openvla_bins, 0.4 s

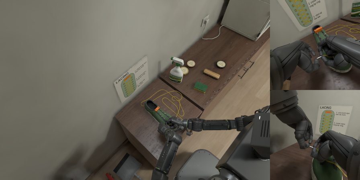R 218 249 1234, -66 52 54, -64 -77 -6, 0, tips 14 32 91, 16 44 92, 6 37 57, -8 34 51, -18 34 46. L 207 260 1224, 26 26 93, 74 56 -36, 5, tips 15 -27 91, 15 -52 92, 5 -36 62, -8 -34 55, -18 -33 50. Base. Camera 1295, -10 -50 -86

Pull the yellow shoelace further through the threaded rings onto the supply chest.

127 106 100 146 116 132 0 128 128 128 128 128 128 128 128 128 128 128 128 128 128 128 128 130 115 151 148 136 16 128 128 128 128 128 128 128 128 128 128 128 128 128 128 128 128 128 128
